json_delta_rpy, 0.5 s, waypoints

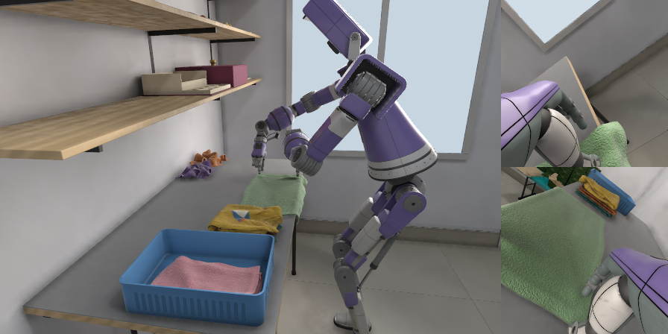R 491 -219 30, 0 6 -100, 4 100 6, 24, tips 15 20 124, 15 74 125, 7 43 75, -10 40 66. L 300 -213 30, 0 6 -100, -2 100 6, 24, tips 15 -20 124, 15 -74 125, 6 -43 74, -10 -41 66. Base. Camera 184 1309 569, 22 -92 -32, -98 -22 -3

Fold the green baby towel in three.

{"right": {"position": {"x": -0.3, "y": -1.3, "z": -15.1}, "rotation": {"roll": 0.3, "pitch": -0.4, "yaw": 0.0}, "thumb": {"thumb_x": 0.1, "thumb_y": -0.9, "thumb_z": 0.0}, "index": {"index_x": 0.0, "index_y": -0.4, "index_z": 0.0}, "middle": {"middle_x": -0.1, "middle_y": 0.1, "middle_z": -0.8}, "ring": {"ring_x": 0.0, "ring_y": -0.4, "ring_z": -0.6}}, "left": {"position": {"x": -0.5, "y": 0.3, "z": -15.0}, "rotation": {"roll": 0.1, "pitch": -0.1, "yaw": -0.1}, "thumb": {"thumb_x": 0.1, "thumb_y": -0.2, "thumb_z": 0.0}, "index": {"index_x": -0.9, "index_y": 0.1, "index_z": 0.0}, "middle": {"middle_x": -0.1, "middle_y": 0.1, "middle_z": 0.0}, "ring": {"ring_x": 0.0, "ring_y": 0.0, "ring_z": 0.1}}, "base": {"forward": 0.1, "left": 0.0, "turn_left": 0.0}}
